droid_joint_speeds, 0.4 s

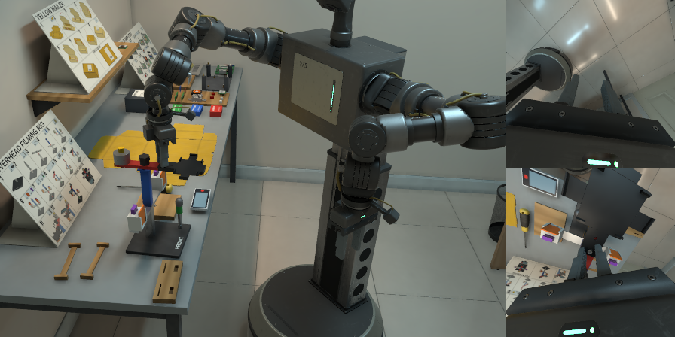R joints 111 2 -116 65 -76 30 159, 614 -87 289, -1 0 -100, 11 99 0, 18. L joints 131 64 -134 117 -77 13 -130, 419 461 257, 0 0 -100, 100 4 0, 42. Torso joints 771. Base. Camera 1161 1068 1002, -52 -69 -50, -81 58 4

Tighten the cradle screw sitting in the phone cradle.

[0.04, -0.01, -0.10, 0.04, 0.10, 0.07, -0.47, 0.79, 0.00, 0.00, 0.00, 0.00, 0.00, 0.00, 0.00, 0.62, 0.001, 0.000, 0.000, 0.000]
